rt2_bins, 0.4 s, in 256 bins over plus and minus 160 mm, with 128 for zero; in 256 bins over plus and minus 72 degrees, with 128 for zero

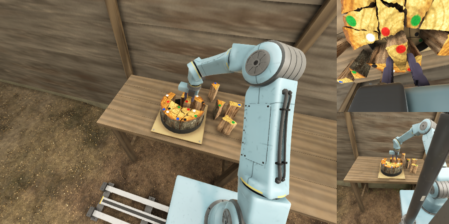R 566 230 163, 0 0 -100, 14 99 0, 29. Base. Camera 12 205 733, 59 17 -79, 27 -96 0

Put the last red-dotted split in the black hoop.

0 125 128 107 128 128 128 255 128 128 128
